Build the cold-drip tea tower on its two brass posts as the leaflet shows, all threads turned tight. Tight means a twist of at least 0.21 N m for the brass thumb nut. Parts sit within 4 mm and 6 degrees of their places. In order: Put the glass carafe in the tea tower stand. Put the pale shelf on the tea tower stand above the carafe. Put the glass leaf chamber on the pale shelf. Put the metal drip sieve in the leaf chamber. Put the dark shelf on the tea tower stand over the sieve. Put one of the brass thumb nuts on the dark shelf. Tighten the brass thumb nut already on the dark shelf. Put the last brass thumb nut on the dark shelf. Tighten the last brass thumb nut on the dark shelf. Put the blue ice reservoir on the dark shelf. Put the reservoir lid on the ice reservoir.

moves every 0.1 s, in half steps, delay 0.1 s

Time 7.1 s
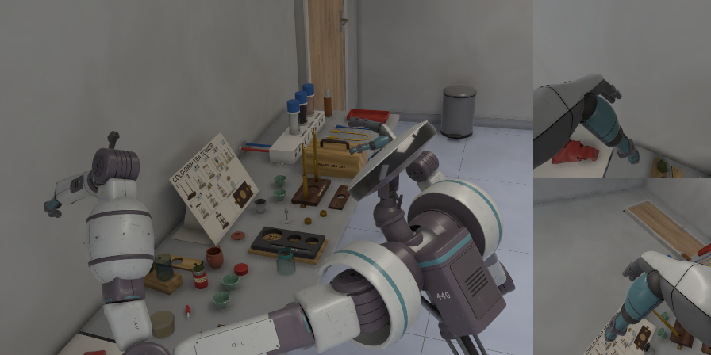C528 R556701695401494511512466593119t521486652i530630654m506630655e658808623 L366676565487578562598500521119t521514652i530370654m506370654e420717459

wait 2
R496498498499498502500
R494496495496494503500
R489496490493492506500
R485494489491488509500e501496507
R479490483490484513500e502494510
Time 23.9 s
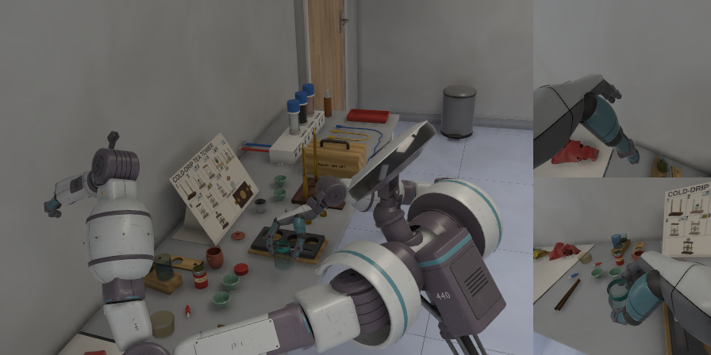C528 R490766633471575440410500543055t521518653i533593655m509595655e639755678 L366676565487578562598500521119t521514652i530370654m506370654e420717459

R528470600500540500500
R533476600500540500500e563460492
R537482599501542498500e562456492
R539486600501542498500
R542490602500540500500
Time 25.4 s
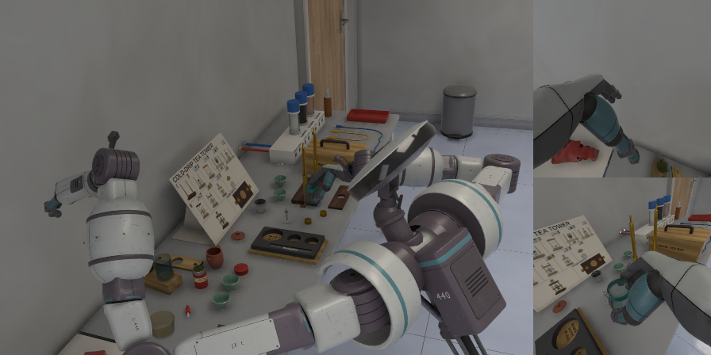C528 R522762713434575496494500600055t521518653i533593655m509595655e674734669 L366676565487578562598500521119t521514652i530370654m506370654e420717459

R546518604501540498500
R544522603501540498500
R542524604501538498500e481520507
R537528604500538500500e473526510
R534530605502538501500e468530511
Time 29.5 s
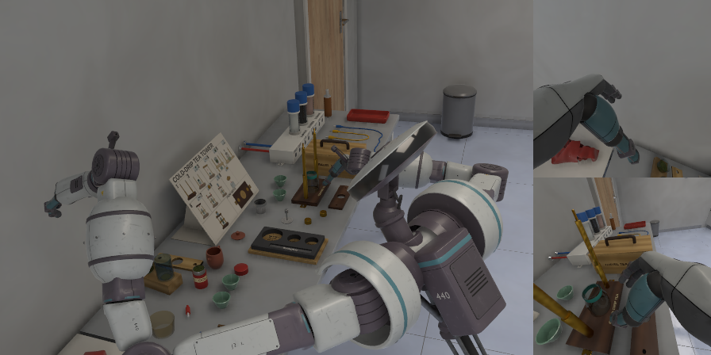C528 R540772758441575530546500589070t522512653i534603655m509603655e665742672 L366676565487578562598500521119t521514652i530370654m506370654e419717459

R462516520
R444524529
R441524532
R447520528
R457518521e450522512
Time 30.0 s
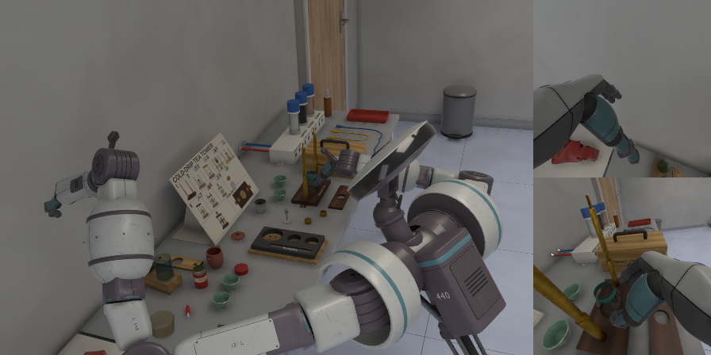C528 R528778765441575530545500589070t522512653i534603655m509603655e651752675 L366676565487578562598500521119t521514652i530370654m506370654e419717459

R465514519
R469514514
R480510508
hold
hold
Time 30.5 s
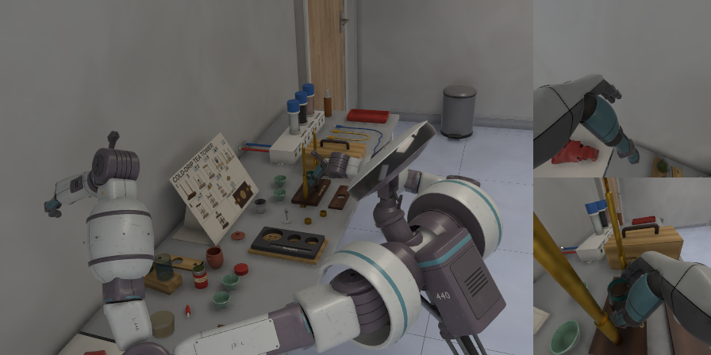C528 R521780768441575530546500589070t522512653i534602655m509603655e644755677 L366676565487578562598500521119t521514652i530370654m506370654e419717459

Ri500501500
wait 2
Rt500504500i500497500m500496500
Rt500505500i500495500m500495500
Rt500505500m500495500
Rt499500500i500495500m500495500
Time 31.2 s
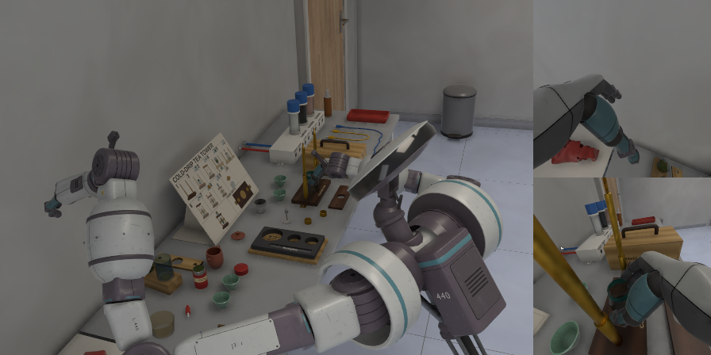C528 R522780768441575530546500589062t522516653i534598655m509599655e644755677 L366676565487578562598500521119t521514652i530370654m506370654e419717459

Ri500495500m500495500
Ri500495500m500495500
Rt500499500i500495500m500501500
Ri500495500m500501500
Ri500495500
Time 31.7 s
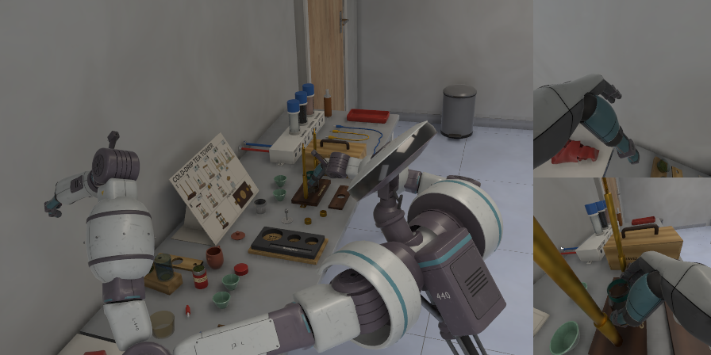C528 R522780768441575530546500589060t521514653i534592655m509596655e644755677 L366676565487578562598500521119t521514652i530370654m506370654e419717459

Rt500505500i500499500m500497500
Rt501511499i500498499m500494499
Rt501517499i499495499m500492498
Ri499494499
Rt501516499i499492499m500491498
hold
R503500499
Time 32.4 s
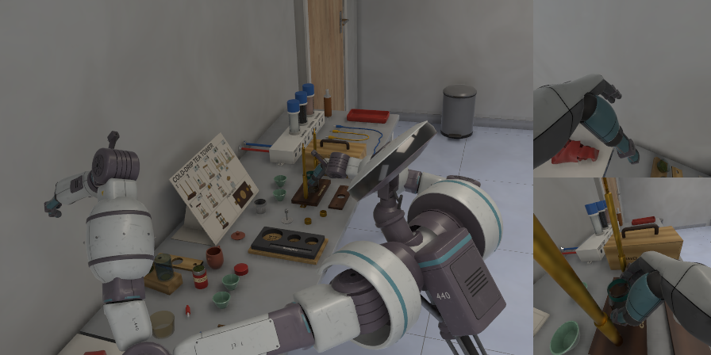C528 R522780768441575530546500589055t522517653i534591655m509594655e644755677 L366676565487578562598500521119t521514652i530370654m506370654e419717459

hold
R503502499
R503504499
R501506498
hold
hold
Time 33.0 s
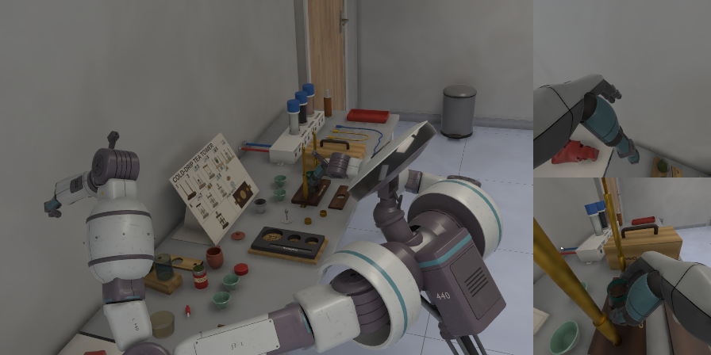C528 R522780767441575531546500589055t523517654i534591655m510594655e645755676 L366676564487578562598500521119t521514652i530370654m506370654e419717459

hold
Rt499508499i499496499m500496499
Rt499500500i500499500m500499500
Rt500499500i500501500m500501500
hold
Rt500499500i500501500m500501500
Ri500501500m500501500
Rt499495500i500505500m500506500
R500502500t499493500i499512500m500508500
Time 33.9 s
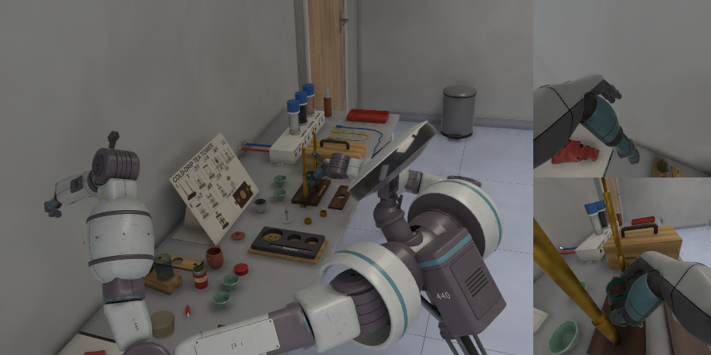C528 R522781767441575530546500589060t523514654i534594655m510596655e645755676 L366676565487578562598500521119t521514652i530370654m506370654e419717459

Rt499496500i499512500
Rt499500500i499506500m499503500
R512494494t499503500
R532484484t499503500i500499500
R553474472
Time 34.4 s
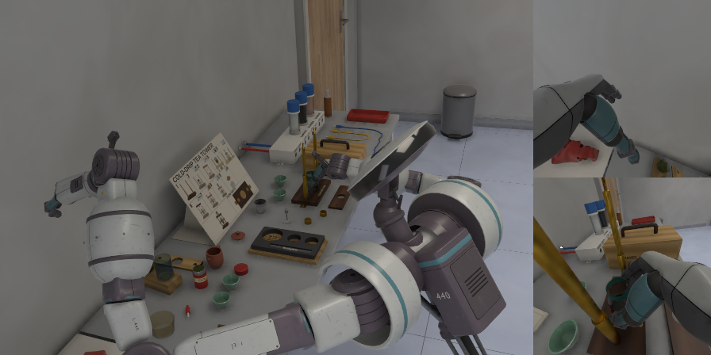C528 R523781767441575530546500589072t521511654i533604655m509603655e648754676 L366676565487578562598499521119t521514652i530370654m506370654e419717459

R567470465e576454485
R574468460498500499500
R576470456497502496500
R571476443494504490500
R565484424488510479500
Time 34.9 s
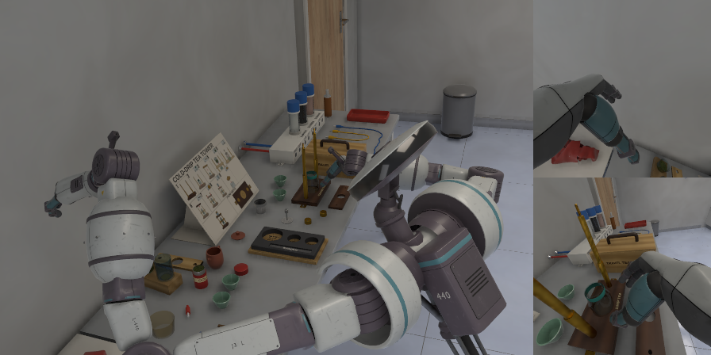C528 R541773757442576531547500588071t521512654i533604655m509603655e667742671 L366676565487578562598500521119t521514652i530370654m506370654e420717459

R548488417485512475500
R527490424486510478500e500482504
R511494448490506484500
R503498475494504490500
R501502494
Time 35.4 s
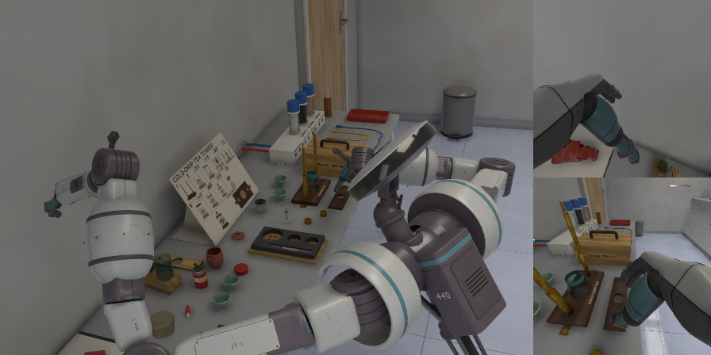C528 R550771740457586528553499585071t521512654i533604655m509603655e670737671 L366676564487578562598500521119t521514652i530370654m506370654e420717459

hold
hold
R500494500 L501496498
R500482500e496512494 L501484498e495504520
R500466500e492518489 L501466498e494500535
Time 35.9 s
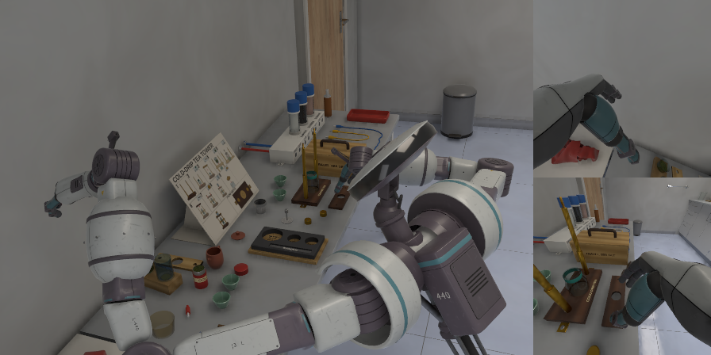C528 R550770740459587527554500584071t521512654i533604655m509603655e668738671 L366675564487578562598500521119t521514652i530370654m506370654e419717460

R499454502e489514486 L500452500e495488539
R499446502502500501500e484510488 L503444499e495478539
R498440499e481510489 L501440498e496474542
R500448500e483506490 L500448500e497472534
R499454502500500500500e483500490 L499454502e500472524
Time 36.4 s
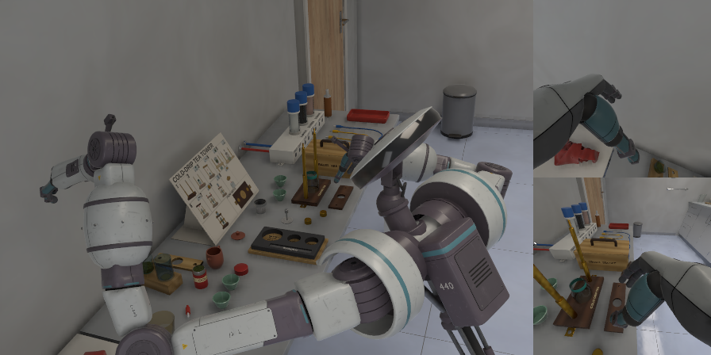C528 R550757739458586527554500584071t521512654i533604655m509603655e664741668 L366662564487577562598499521119t521514652i530370654m506370654e418712470

R500458500e483500490 L499456502e501472521
R498456499e481498489 L500458500e501472521
R498458499e477502487 L500458500e500472522
R500456500e474508485 L500456500e501472525
R500460500e469516481 L499460502e502476528
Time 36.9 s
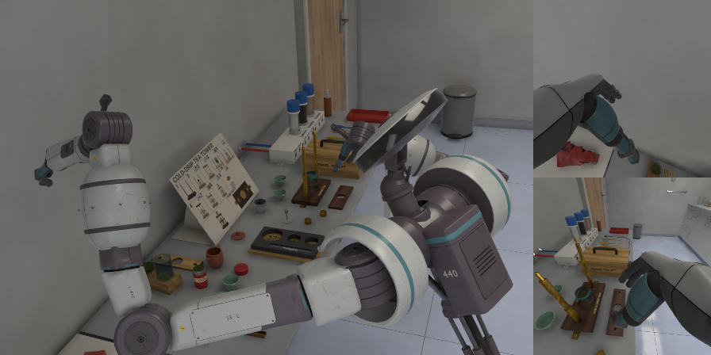C528 R550745740458587527554500584071t521512654i533604655m509603655e659741665 L366651564487578562598500520119t521514652i530370654m506370654e418704476

R500472500e467520476 L498472504e504484524
R500490500e464534474 L496490503e505498522
Re473532483 L497502501e503508517
R498506499
hold
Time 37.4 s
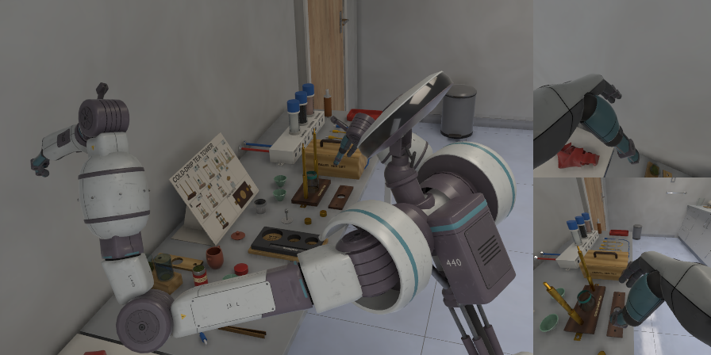C528 R550741739458587527554500584071t521512654i533604655m509603655e653747660 L366647564487578562598499521119t521514652i530370654m506370654e419703481

R500498500500500500500 L502496501
hold
R500498500 B500501501
B499504504
B498509507
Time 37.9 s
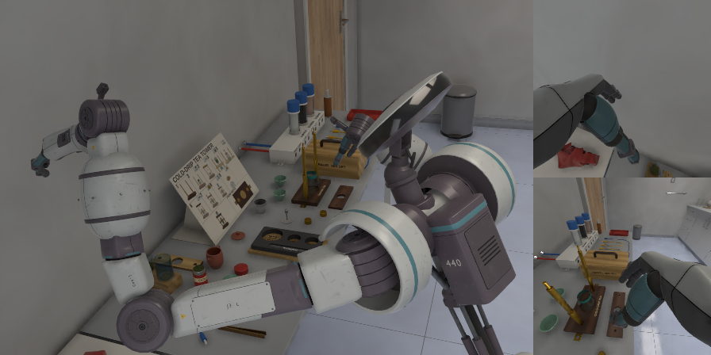C528 R550741739458587527554500584071t521512654i533604655m509603655e652747660 L366646564487578562598500521119t521514652i530370654m506370654e419703480

B497514511
B496518514
B494522518
B493526521
B493529524
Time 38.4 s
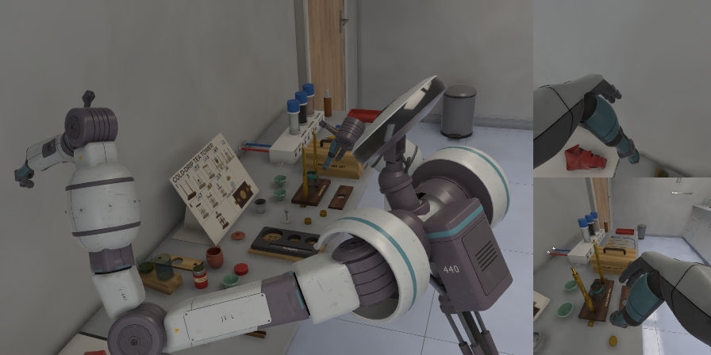C528 R535741730457587525550500587071t521512654i533604655m509603655e639747655 L359646546484578561597500526119t521514652i530370654m506370654e416703463

B492532526
B491534528
B490537529
B490538531
B490540532
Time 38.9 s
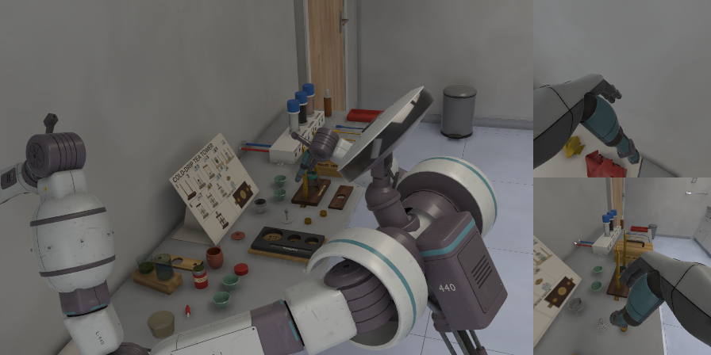C528 R506741709455587520541500591071t521512654i533604655m509603655e616747644 L348646509479578559594500535119t521514652i530370654m506370654e413703430

B490540533
B489541533
B489540533
B490540532
B490538531
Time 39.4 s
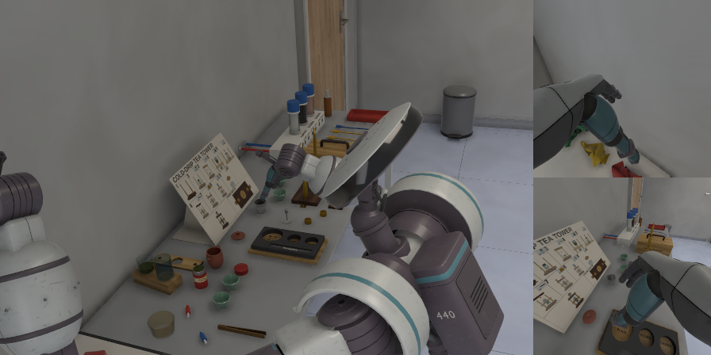C528 R473741679453587515530500595071t521512654i533604655m509603655e590747628 L340646462472578556589499545119t521514652i530370654m506370654e413703392

B491536530
B491534528
B492532526
B493529523
B494525521
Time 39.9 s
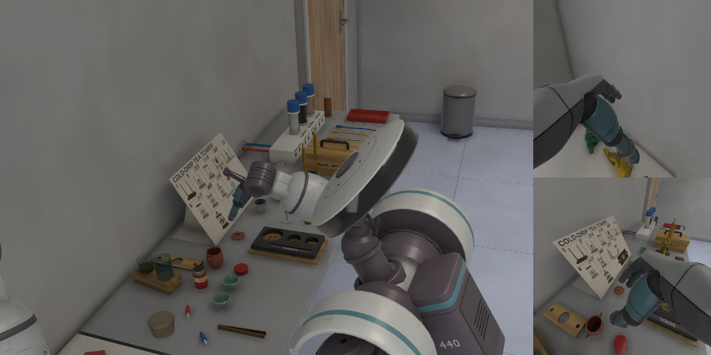C528 R448741651451587510521500598071t521512654i533604655m509603655e570747612 L338646422466578553584499554119t521514652i530370654m506370654e417703360

B495521518
B495518514
B496514510
B498509507
hold
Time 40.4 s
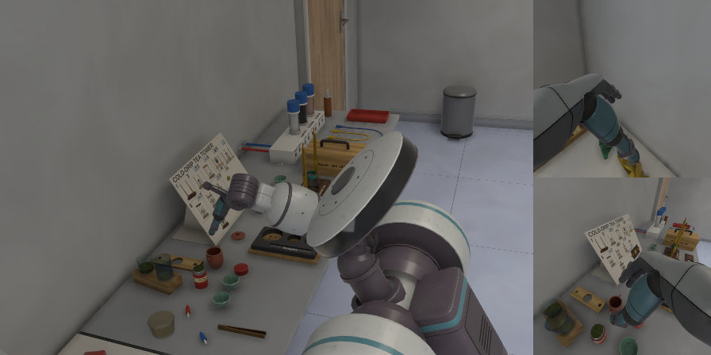C528 R436741635451587508515500599071t521512654i533604655m509603655e562747604 L338646400464578551581499558119t521514652i530370654m506370654e420703345

hold
hold
hold
hold
hold
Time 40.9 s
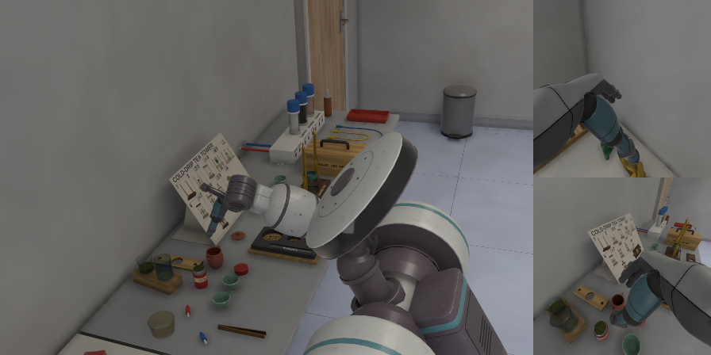C528 R436741635451587507515500599071t521512654i533604655m509603655e561747604 L338646400463578551581500559119t521514652i530370654m506370654e420703345

hold
hold
hold
hold
hold
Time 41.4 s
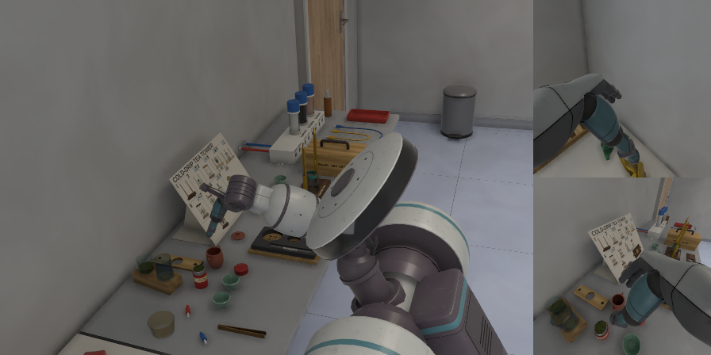C528 R435741634451587507515500599071t521512654i533604655m509603655e561747604 L338646400463578551581500559119t521514652i530370654m506370654e420703345

R479512512500504491500t500501500i500498500m500497500
R458526529498508481500t500504500i500496500m500495500
R435544544495512473500i500495500m500495500
R426556553493514468500i500495500m500496500
R420564557492516465500t500503500
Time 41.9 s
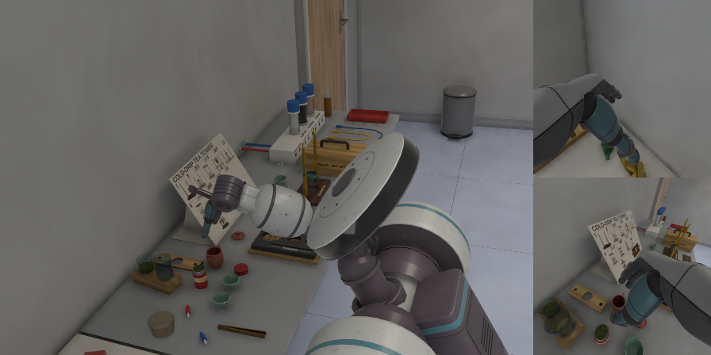C528 R427748641464593507521500598063t521515654i533599655m509599655e542746602 L338646399463578551581500559119t521514652i530370654m506370654e420703345

R422564558492516465500t500499500i500499500e369470482
R422566552493516468500t500504499i500498499m500497499e368464475
R427564543493516468500t500500499i500499500m500499500
R436554527493512472500t500501500
R453540515496508480500t500501500m500501500
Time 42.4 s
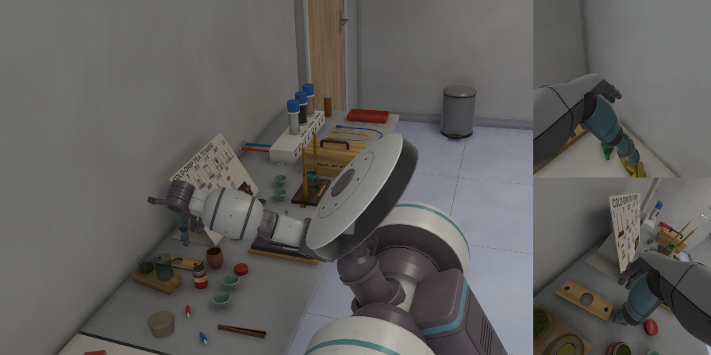C528 R411763652491600502533501595057t521518653i533596654m509596654e515739597 L338646399463578551581500559119t521514652i530370654m506370654e420703345

R475522506500506491500
R492508503501502498500
hold
hold
hold
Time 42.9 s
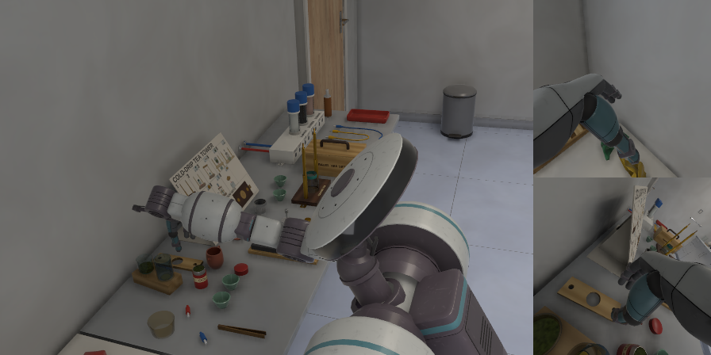C528 R405768654500600500536500593057t521519653i533596655m509597654e503735592 L338646399463578551581500559119t521514652i530370654m506370654e420703345

hold
R487518505
R474536512
R458558518500502500500
R450568521
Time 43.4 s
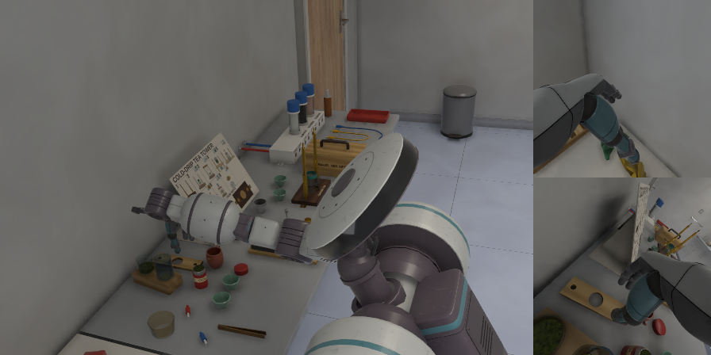C528 R401773655500600500537500593057t521519653i533596655m509597654e497734589 L338646399463578551581500559119t521514652i530370654m506370654e420703345

R459564516
R475548510
R490536506
R495532502502500501500
R497530501
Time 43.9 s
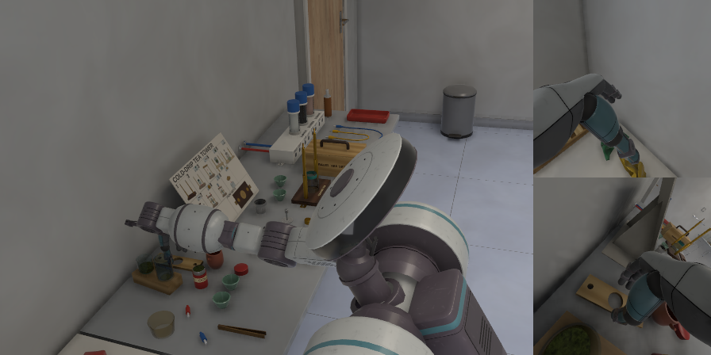C528 R394787658500600500537500593057t521519653i533596655m509597654e489732583 L338646399463578551581500559119t521514652i530370654m506370654e420703345

R498528499
R500518500
hold
hold
R500504500
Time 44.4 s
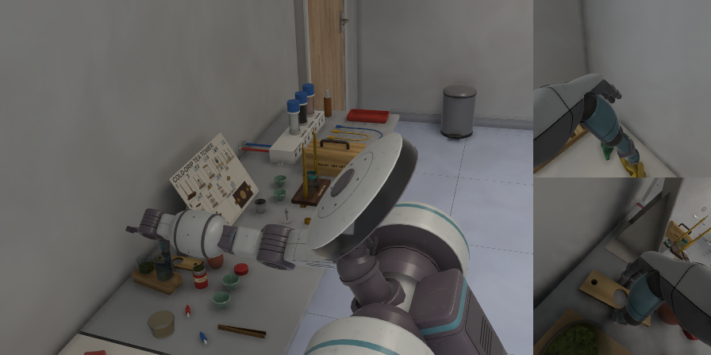C528 R394791658500600500537500593057t521519653i533596655m509597654e488733582 L338646399463578551581500559119t521514652i530370654m506370654e420703345

R500506500
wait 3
R500500500t500504500i500496500m500497500
R500494500t500507500i500495500m500493500
R500492500t500505500i500495500m500490500
Rt501508499i500497499m500498499
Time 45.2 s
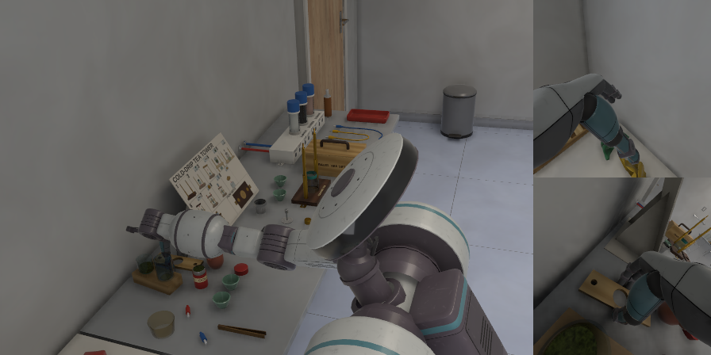C528 R394791658500600500537500593054t521520653i533594655m509594655e488733582 L338646399463578551581500559119t521514652i530370654m506370654e420703345

R500496500t501517498i499494499m500496498
Rt501520497i499493499m500495498
Rt501513498i500494499m500495499
Rt501514497i500490498m500491498
Rt501515497i500489498
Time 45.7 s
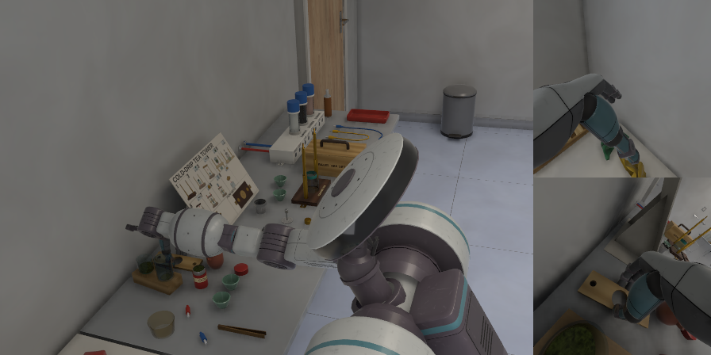C528 R394789658500600500537500593043t521528653i533591654m509592654e488732583 L338646399463578551581500559119t521514652i530370654m506370654e420703345

Rt502517496m500491498
Rt502519496i499490499m499491498
Rt502521495i499489498m499490498
hold
Rt502522495
R500502500t502520496
Ri498491499m500492498
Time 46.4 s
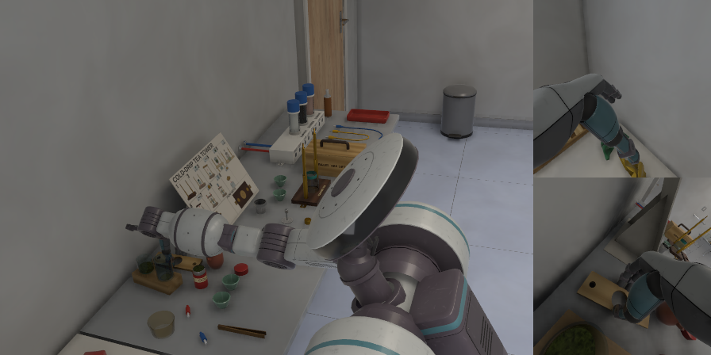C528 R394789659500600500537500593041t521527653i534589654m509589654e488732583 L338646399463578551581500559119t521514652i530370654m506370654e420703345

R500496500t503519496
R500480500t503518496i499492499m500493498
R500456500t503516497i499493499m499494499e507486514
R496424500500494500500t503515497e514476522
R494400499500486500500t502514497i499494499m500495499
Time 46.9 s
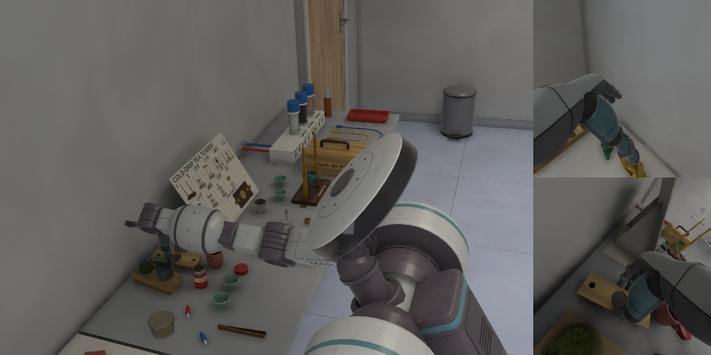C528 R394781659500600500536500593041t521527653i533589655m509589654e490730585 L338646399463578551581500559119t521514652i530370654m506370654e420703345

R491386500500478500500
R494382504500474500500t502513498i500494499m500496499
R499378506498472499500t502512498
R505380509498472499500i500495499
R510382511500472500500e525458536
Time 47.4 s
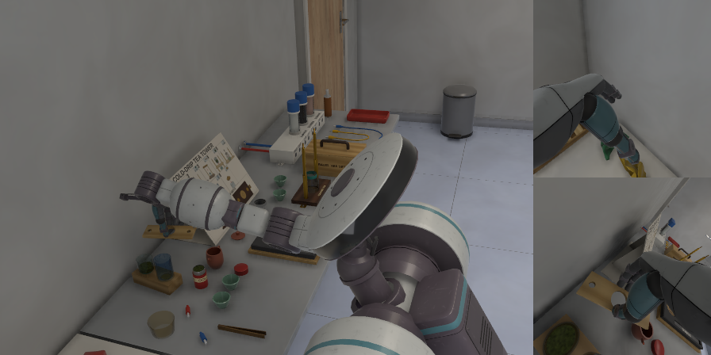C528 R393751660500600500515500599042t522527653i534589655m509589654e495723593 L338646399463578551581500559119t521514652i530370654m506370654e420703345

R515382516500470500500i499495499e529456538
R522384519500470500500e529456536
R527386522497470501500e528458533
R534388527500470500500e533456533
R539390530500470500500e533456533
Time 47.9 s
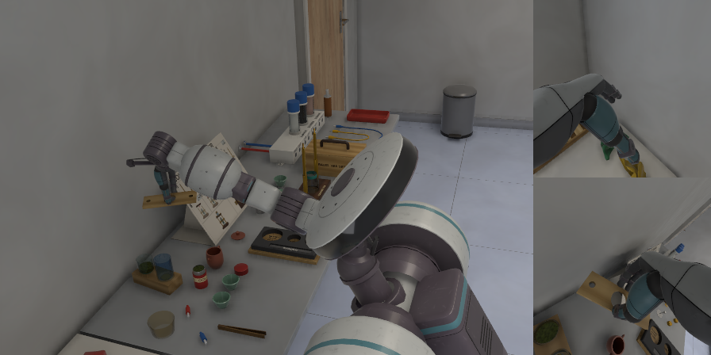C528 R398722665500600501488499599042t522527653i533589655m509589654e502712602 L338646399463578551581500559119t521514652i530370654m506370654e420703345

R545392532500472500500e536454532
R550396535497472501500
R556402540499472502500
R556410540500472500500
R549430532500478500500
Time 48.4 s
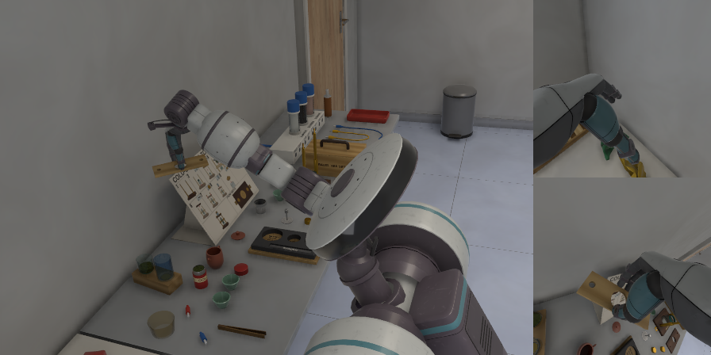C528 R411696674500600501464499593042t522527653i533589655m509589654e512701609 L338646399463578551581500559119t521514652i530370654m506370654e420703345

R535452523500484500500
R516478512
R506492505
hold
hold
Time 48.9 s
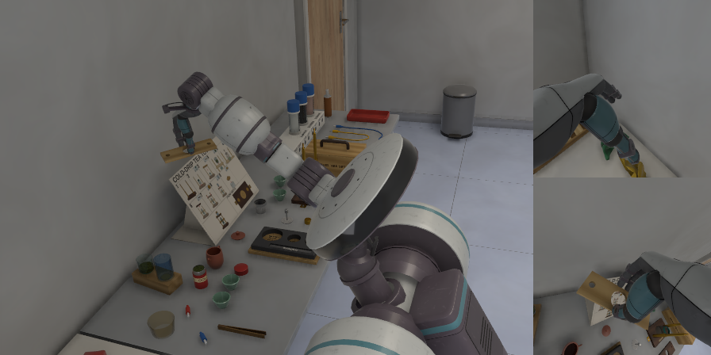C528 R416690677500600501457499590042t522527653i533589655m509589654e515698611 L338646399463578551581500559119t521514652i530370654m506370654e420703345

hold
R500500500 B499498500
B498494500
B497490500
B496485500
B495481500
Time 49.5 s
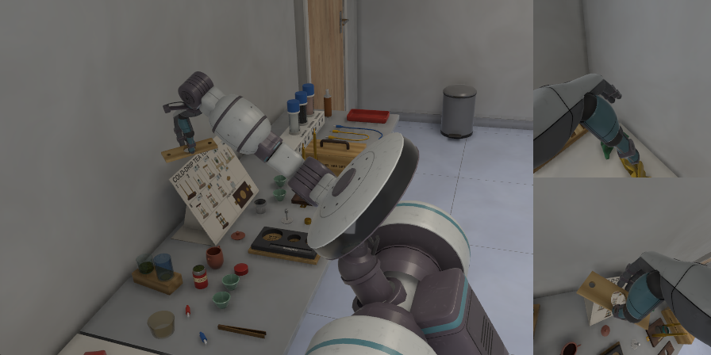C528 R418690679500600501457499590042t522527653i533589655m509589654e517698614 L339646401463578551581499559119t521514652i530370654m506370654e423703348

B494477501
B493474501
B492471501
B491468501
B490465501
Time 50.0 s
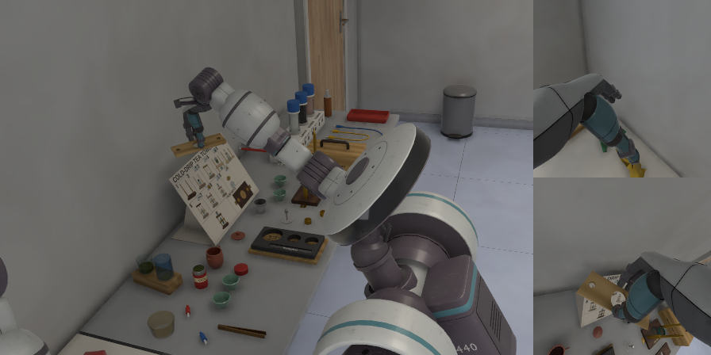C528 R425690689500600501457499590042t522527653i533589655m509589654e525698625 L348646411463578551581499559119t521514652i530370654m506370654e431703359

B489463501
B489462500
B489460501
B489459501
B488459501
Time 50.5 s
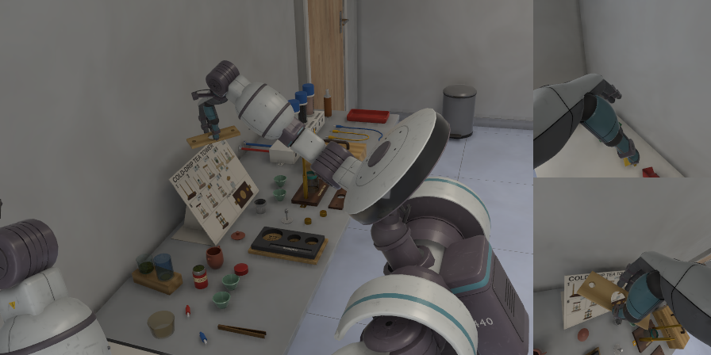C528 R437690705500600501457499590042t522527653i533589655m509589654e537698641 L360646427463578551581500559119t521514652i530370654m506370654e444703374

Rt501513497 B488460500
B488460501
B489461501
B490463501
Rt501515497i499494499m500495499 B490465501
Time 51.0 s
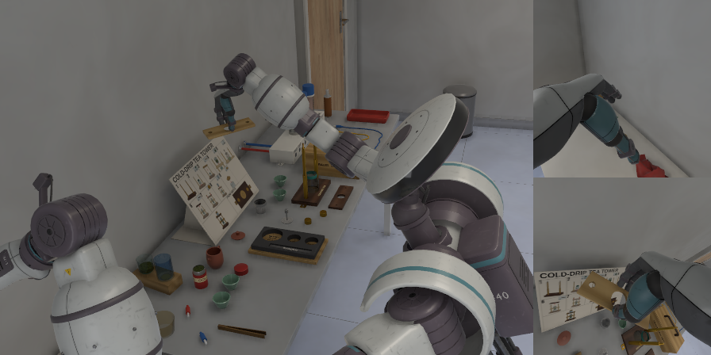C528 R449690721500600501456499590042t522527653i533589655m509589654e549698657 L374646443463578551580500559119t521514652i530370654m506370654e457703391

B491467501
Rt501517497i499492499m500493499 B491470501
B492473500
Rt502516497 B493477500
Rt502515497m500494498 B495480500
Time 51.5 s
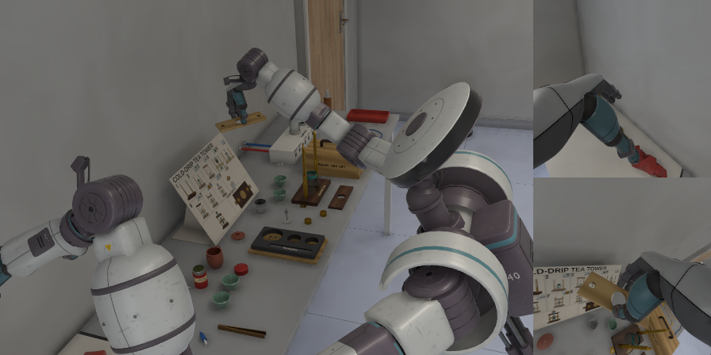C528 R458690733500600500456500590041t521527653i533589655m509589655e557698668 L383646454463578551580500560119t521514652i530370654m506370654e465703400

Rt502513498i500494499m500495499 B496484501
Rt502511498i500495499 B497489501
Rm499496499 B498493500
Rt502510498i499496499
Rt502509498m499497499
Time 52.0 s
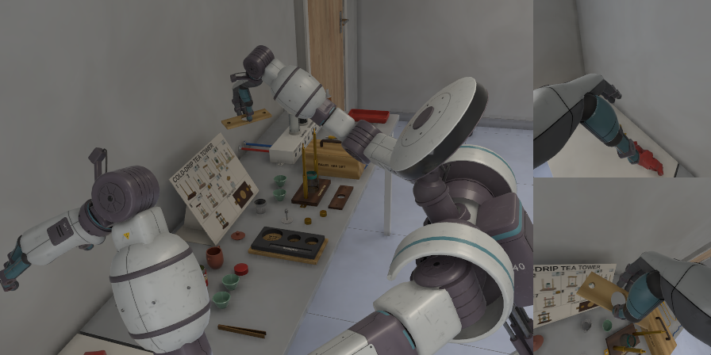C528 R462690739500600500456500590042t521527654i534589655m509589655e562698674 L387646461463578551580500560119t521514652i530370654m506370654e470703407

Rm500497499
Rt501510498
Rt501514497i500494499m500496499
Rt501516497i500493499m500495499
Rm500494499
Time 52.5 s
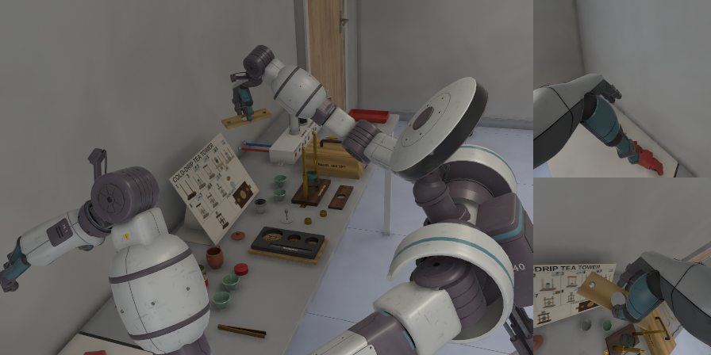C528 R462690739500600501456499590042t522527653i534589655m509589654e561698674 L387646460463578551580500560119t521514652i530370654m506370654e470703407

hold
Rt502515497
Rt502514497
Rt502513498i499494499
R511506510500494500500m499495499
R527514522500486500500t502512498
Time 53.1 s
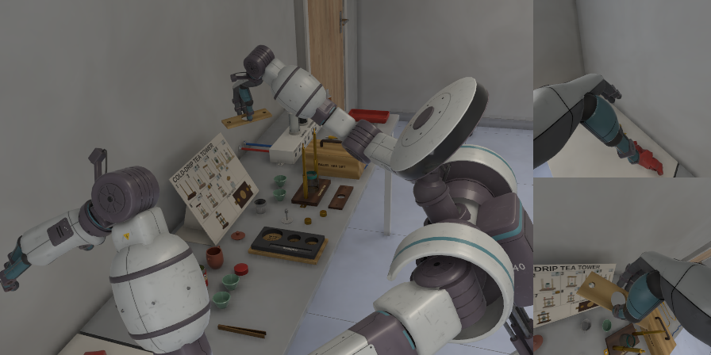C528 R463690739500600501455499589042t522527653i534589655m509589655e562698674 L387646460463578551580500560119t521514652i530370654m506370654e470703407

R548526538498478499500
R563534550498470499500t502511498i499495499m500496499
R574540555500466500500
R577542557499464502500t501511498
R578544555499464502500
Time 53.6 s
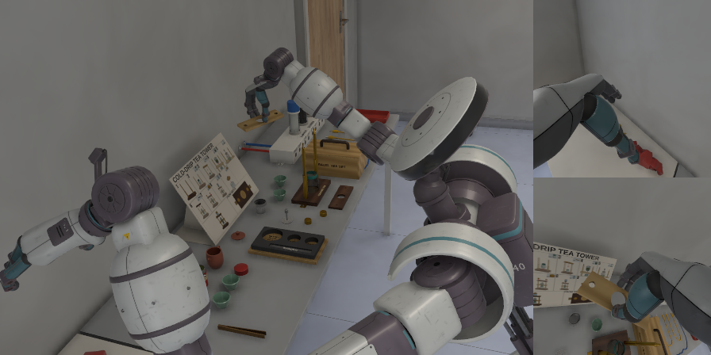C528 R478699751501600501434500575042t522527654i533589655m509589655e578703679 L387646461463578551580500560119t521514652i530370654m506370654e470703407

R576544554499464502500
R574546553500464500500
R576548554498466499500
R576552554498468499500
R574554553500468500500
